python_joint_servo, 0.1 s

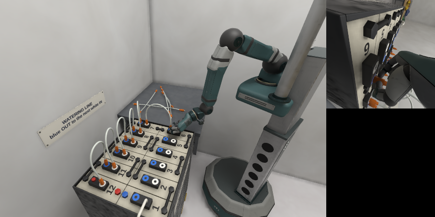R joints -69 61 114 -61 -72, 301 537 894, 77 40 -49, -47 88 -2, 4, tips 15 32 108, 18 57 110, 6 45 63. Torso joints 744. Base. Camera -224 996 1479, 66 -52 -54, -62 -79 -1
arm.servo_j([-1.197, 1.057, 1.993, -1.067, -1.262])
arm.gripper.move(0.004)
arm.move_thumb(0.015, 0.032, 0.108)
arm.move_index(0.018, 0.057, 0.110)
arm.move_middle(0.006, 0.045, 0.063)
torso.move(0.744)
base.move(0.000, 0.000, 0.000)

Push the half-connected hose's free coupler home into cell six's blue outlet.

arm.servo_j([-1.229, 0.911, 2.091, -0.923, -1.227])
arm.gripper.move(0.015)
arm.move_thumb(0.015, 0.022, 0.106)
arm.move_index(0.017, 0.069, 0.108)
arm.move_middle(0.006, 0.044, 0.067)
